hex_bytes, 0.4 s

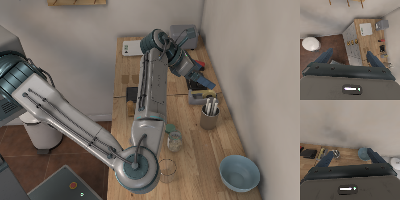R 175 549 691, 77 63 9, 21 -11 -97, 110. L -581 507 1260, 45 83 34, 89 -38 -25, 110. Camera 957, 0 69 72, 100 0 0

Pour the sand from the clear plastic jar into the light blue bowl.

2FD631A5F7F87528B5000800800800800800800000
